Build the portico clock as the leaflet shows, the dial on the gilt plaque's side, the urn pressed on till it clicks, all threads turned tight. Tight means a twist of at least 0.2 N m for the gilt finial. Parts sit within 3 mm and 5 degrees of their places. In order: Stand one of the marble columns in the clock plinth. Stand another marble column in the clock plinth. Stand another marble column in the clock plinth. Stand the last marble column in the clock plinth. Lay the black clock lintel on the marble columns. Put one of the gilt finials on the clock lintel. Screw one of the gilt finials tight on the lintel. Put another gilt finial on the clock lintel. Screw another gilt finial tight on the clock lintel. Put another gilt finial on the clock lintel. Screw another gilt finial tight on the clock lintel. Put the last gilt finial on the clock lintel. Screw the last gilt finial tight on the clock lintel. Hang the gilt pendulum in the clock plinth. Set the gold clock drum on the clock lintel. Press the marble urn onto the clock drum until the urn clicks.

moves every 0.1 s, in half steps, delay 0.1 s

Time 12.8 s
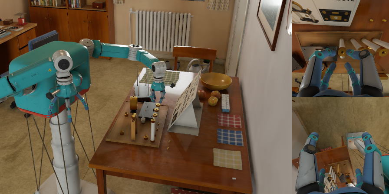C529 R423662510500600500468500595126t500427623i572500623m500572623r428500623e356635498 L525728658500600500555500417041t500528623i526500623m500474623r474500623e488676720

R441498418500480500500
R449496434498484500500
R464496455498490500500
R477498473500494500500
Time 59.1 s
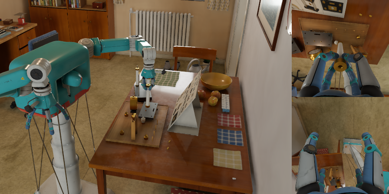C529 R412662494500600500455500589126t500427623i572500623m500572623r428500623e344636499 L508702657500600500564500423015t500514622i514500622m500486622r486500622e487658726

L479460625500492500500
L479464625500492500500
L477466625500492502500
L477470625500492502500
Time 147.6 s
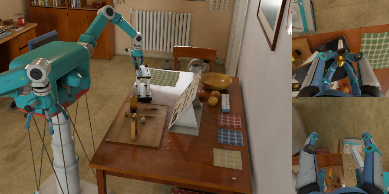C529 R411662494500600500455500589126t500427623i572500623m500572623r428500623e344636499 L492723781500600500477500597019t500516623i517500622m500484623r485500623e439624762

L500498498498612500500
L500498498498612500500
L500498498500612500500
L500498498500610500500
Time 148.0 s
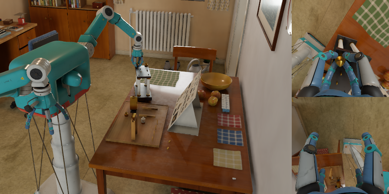C529 R411662494500600500455500589126t500427623i572500623m500572623r428500623e344636499 L492723780500600500557500582019t500516623i517500622m500484623r485500623e437625764

L500498498498610500500
L500498498498612500500
L498498498498612500500
L498498498498612500500
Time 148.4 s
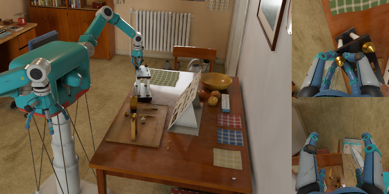C529 R411662494500600500455500589126t500427623i572500623m500572623r428500623e344636499 L492723780500600500599500514019t500516622i517500622m500484623r485500623e436626765

L498498498500612500500
L498498498500612500500
L498498498498612500500
L498498498498612500500
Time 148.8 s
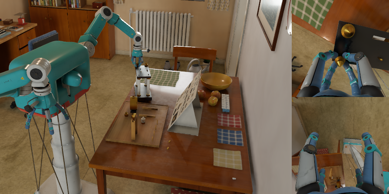C529 R411662494500600500455500589126t500427623i572500623m500572623r428500623e344636499 L492723781500600501577500437019t500516622i517500622m500484623r485500623e435627766

L500498498498612500500
L500498498500612502500
L500498498500612500500
L498498498498612500500
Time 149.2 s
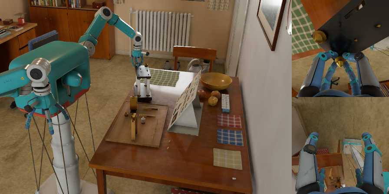C529 R411662494500600500455500589126t500427623i572500623m500572623r428500623e344636499 L492723781500600501505501400019t500516622i517500622m500484623r485500623e434628767

L500498498498612500500t500493496i490501495m500511495r510501495
L500498498498612500500t500499500i499500500m500501500r501500500
L500498498500590500500t500501500i501500500m500499500r499500500
L498500500500546500500t500503500i503500500m500498500r498500500
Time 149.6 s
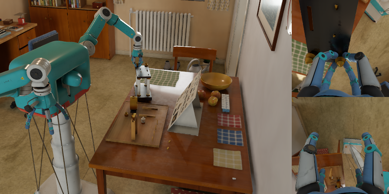C529 R411662494500600500455500589126t500427623i572500623m500572623r428500623e344636499 L492723781501600500431500427021t500517623i517500623m500483623r483500623e433629767

L498500500500514502500t500504500i504500500m500497500r497500500
Lt500507500i508500500m500493499r493500499
Li506500500m500492499r493500499
L500496500500494498500t500504500m500494500r494500500
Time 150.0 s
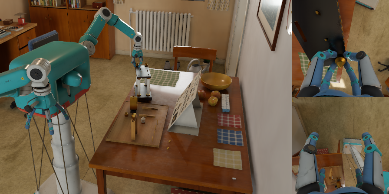C529 R412662494500600500455500589126t500427623i572500623m500572623r428500623e344636499 L492723781500600500423500437030t500522623i522500623m500478623r479500623e433629767

L500494500500458498500t500502500m500497500
L500494500500416500500i501500501e498502502
L500494502500394500500
L500492500500388500500
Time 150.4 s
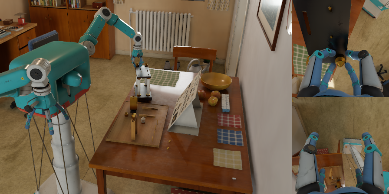C529 R412662494500600500455500589126t500427623i572500623m500572623r428500623e344636499 L492722780500600500455500411038t500525623i525500623m500474623r475500623e433629767

L498494500502388500500
L498496500502388500500
L500496500500388500500
L500496502500388500500
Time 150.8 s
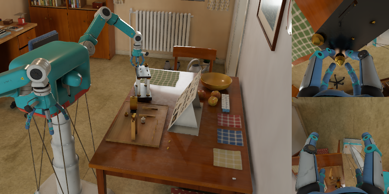C529 R412662494500600500455500589126t500427623i572500623m500572623r428500623e344636499 L492722781500600500535500406038t500525623i526500623m500474623r474500623e434627766

L498498500500390500500
L500498500500390500500
L500498500502388500500
L500498500502388500500
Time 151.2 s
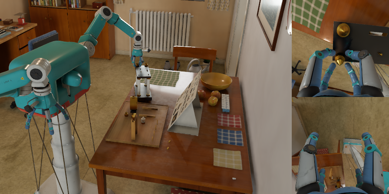C529 R411662494500600500455500589126t500427623i572500623m500572623r428500623e344636499 L492722781500600500593500462038t500525623i526500623m500474623r474500623e435626765

L500498500500388500500
L498498500500388500500
L498498500502388500500
L500496500502390500500
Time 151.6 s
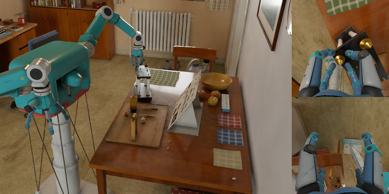C529 R411662494500600500455500589126t500427623i572500623m500572623r428500623e344636499 L492722780500600500590500543038t500525623i526500623m500474623r474500623e436625764

L500496500500390500500
L498498502500388500500e504498496
L498498502502388500500
L500498500502388500500
